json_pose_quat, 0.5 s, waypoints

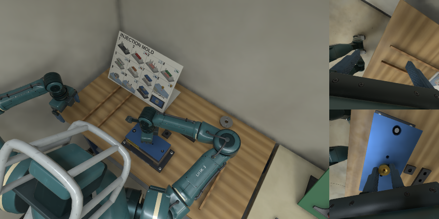R 370 -109 129, 0 0 -100, 99 13 0, 27. L 406 280 164, 0 0 -100, 99 -16 0, 110. Base. Camera -19 -206 1042, 53 5 -85, 21 -97 7
{"right": {"position": [0.370, -0.109, 0.129], "rotation": [0.000, -0.661, -0.750, 0.001], "gripper": 0.027}, "left": {"position": [0.406, 0.280, 0.164], "rotation": [0.000, 0.762, 0.648, 0.003], "gripper": 0.110}, "base": [0.000, 0.000, 0.000]}

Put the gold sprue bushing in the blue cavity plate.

{"right": {"position": [0.370, -0.109, 0.120], "gripper": 0.000}}
